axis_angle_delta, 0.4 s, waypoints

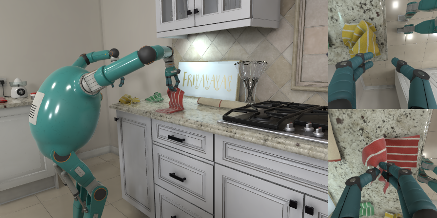R 544 -317 1048, 17 -1 -99, -98 -7 -17, 0, tips 0 -11 145, 12 0 146, -12 -1 146. L 397 183 1058, 0 -1 -100, -100 8 0, 41, tips 0 30 145, 12 -28 147, -12 -29 146. Base. Camera -504 -1621 1242, 58 79 -19, 80 -60 -3

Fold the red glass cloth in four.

right position: -3.1 -0.1 -0.9; rotation: -0.02 -1.00 0.04 1.7; thumb: 0.0 2.7 -1.5; index: 0.0 -2.0 -1.2; middle: 0.0 -1.8 -1.0
left position: 0.0 0.0 0.0; rotation: 0.07 0.51 -0.86 0.2; gripper: 4.1; thumb: 0.0 0.0 0.0; index: 0.0 0.0 0.0; middle: 0.0 0.0 0.0
base: 0.0 0.0 0.0
